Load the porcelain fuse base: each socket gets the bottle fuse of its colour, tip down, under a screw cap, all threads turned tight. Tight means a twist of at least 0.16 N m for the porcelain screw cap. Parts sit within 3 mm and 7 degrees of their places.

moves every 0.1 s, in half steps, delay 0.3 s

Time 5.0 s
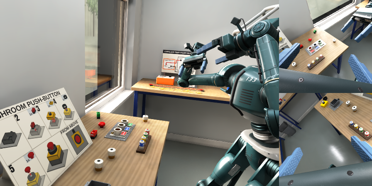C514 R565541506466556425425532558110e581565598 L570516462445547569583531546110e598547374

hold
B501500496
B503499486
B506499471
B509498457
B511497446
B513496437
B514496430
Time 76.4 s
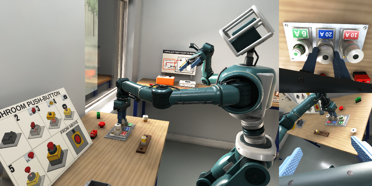C514 R571541557432556453466532588110e632565628 L482614517500600500458500409032e526559457

L500500500500404500500
L502502498500390500500
L502502498500388500500
L500500500500388500500
L498500500500388500500
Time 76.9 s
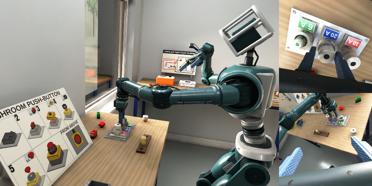C514 R571541557432556453466532588110e632565628 L481614517500600500511500401042e526559457

L500500500500388500500
L500500500500388500500
L500500500500386500500
L500500500500386500500
L500500500500388500500
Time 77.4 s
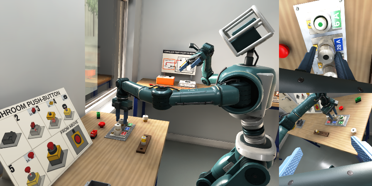C514 R571541557432556453466532588110e632565628 L481614517500600500591500459042e527560457

L500500500500388500500
L500500500500388500500
L500500500500388500500e504514499
L500500500500388500500
L500502500500388500500
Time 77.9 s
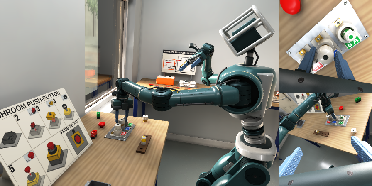C514 R571541557432556453466532588110e632565628 L481614517500600500581500559042e527562457

L500500500500388500500
L502500500500388500500
L500500500500386500500
L500500500500388500500
L500500500500396500500
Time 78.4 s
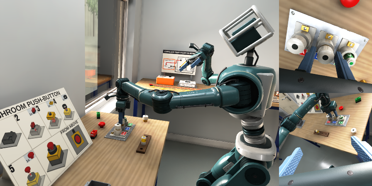C514 R571541557432556453466532588110e632565628 L481614517500600500491500600042e527564457

L500500500500408500482
L500500500500446500500
L500500500500488500500
L500500500500522500500
L500500502500548500500
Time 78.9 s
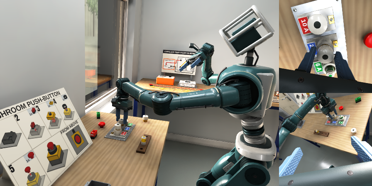C514 R571541557432556453466532588110e632565628 L481614517500600500415500552038e528566457

L500500502500576500500
L500500500500600500500
L500500500500610500500
L500500500500612500500
L500500502500612500500
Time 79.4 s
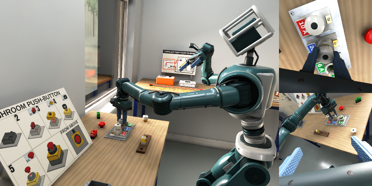C514 R571541557432556453466532588110e632565628 L481614517500600500443500582032e527565457

L500500502500612500500
L500500500500614500500
L500500500500614502500
L500500500500612502500
L500500500500612500500
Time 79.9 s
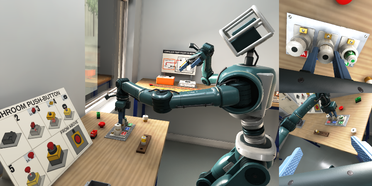C514 R571541557432556453466532588110e632565628 L481614517500600500542500591032e527563457

L500500500498612500500
L500500500500612502500
L500500500500612500500
L500500500500612500500
L500500500500614502500
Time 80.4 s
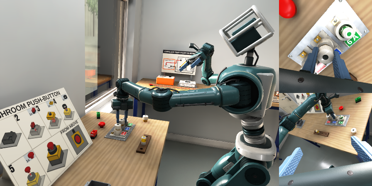C514 R571541557432556453466532588110e632565628 L482614517500600500600500509032e527561457

L498500500500614500500
L498500502500612500500
L498500502500612502490
L498500500500612502500
L498500500500610500500
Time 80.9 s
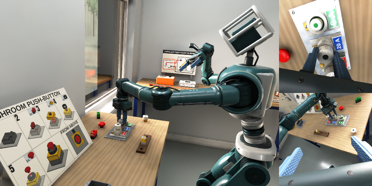C514 R571541557432556453466532588110e632565628 L482614517500600500558500418032e527560457

L498500502500592500500
L498498502500570502500
L498498502500540502500
hold
hold
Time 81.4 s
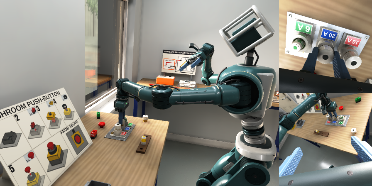C514 R571541557432556453466532588110e632565628 L482615517500600500469500405032e526559457

L498498502500488500510
L498498502500470500500
L498498502500436502500
L500500500500406502500
L502502498500392500500
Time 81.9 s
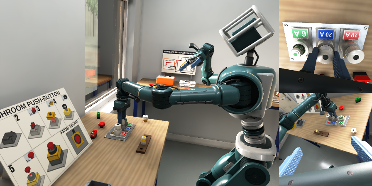C514 R571541557432556453466532588110e632565628 L481614517501600500463500407037e526559457

L502502498500388500500
L500500500500388500500
L500500500502388500500
L500500500502388500500
L500500500500386500500
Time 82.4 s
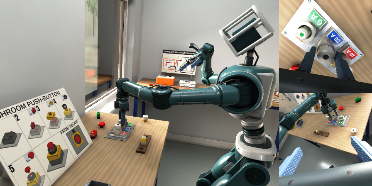C514 R571541557432556453466532588110e632565628 L482614517500600500550500413042e526560457

L500500500500386500500
L500500500500388500500
L500500500500388500500
L500500500500388500500
L500500500500388500500e501512504
